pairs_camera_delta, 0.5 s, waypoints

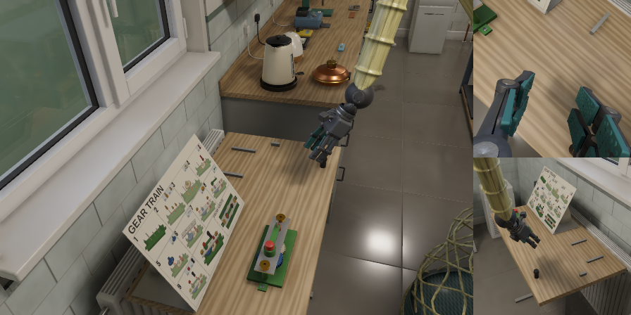R 261 -23 1311, -50 74 46, -12 -58 81, 54. Camera 924, -6 -80 -60

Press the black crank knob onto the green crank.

position x=+46 y=-25 z=+89 rotation rx=+0.8 ry=+5.0 rz=+2.4
